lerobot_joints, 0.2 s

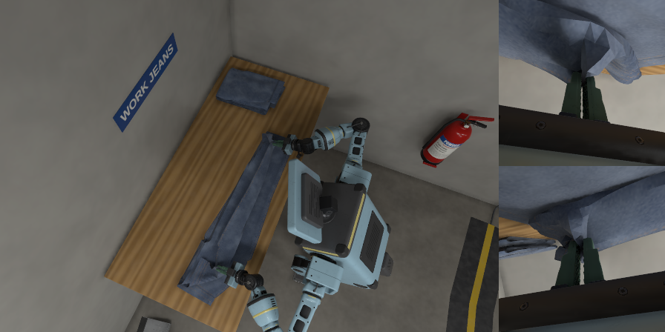R joints 127 91 -98 138 -151 51 -110, 529 -388 869, 88 -2 -48, 2 100 -1, 7. L joints 123 92 -93 137 31 -50 69, 529 383 872, 88 -1 -48, 1 100 0, 5. Torso joints 263. Base. Camera 304 558 2562, 16 -40 -90, -92 -39 0
{"right_j1.pos": 127.0, "right_j2.pos": 91.4, "right_j3.pos": -97.7, "right_j4.pos": 137.7, "right_j5.pos": -151.3, "right_j6.pos": 51.2, "right_j7.pos": -109.5, "right_grip.pos": 6, "left_j1.pos": 122.8, "left_j2.pos": 91.6, "left_j3.pos": -92.6, "left_j4.pos": 137.4, "left_j5.pos": 31.1, "left_j6.pos": -49.6, "left_j7.pos": 68.7, "left_grip.pos": 4, "t1.pos": 263.2, "forward.pos": 0.0, "left.pos": 0.0, "turn_left.pos": 0.0}

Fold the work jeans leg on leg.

{"right_j1.pos": 126.7, "right_j2.pos": 91.1, "right_j3.pos": -98.0, "right_j4.pos": 137.2, "right_j5.pos": -152.3, "right_j6.pos": 50.7, "right_j7.pos": -108.7, "right_grip.pos": 7, "left_j1.pos": 122.7, "left_j2.pos": 91.2, "left_j3.pos": -92.6, "left_j4.pos": 137.0, "left_j5.pos": 31.0, "left_j6.pos": -49.7, "left_j7.pos": 68.7, "left_grip.pos": 0, "t1.pos": 263.3, "forward.pos": -36.1, "left.pos": 0.0, "turn_left.pos": 0.0}
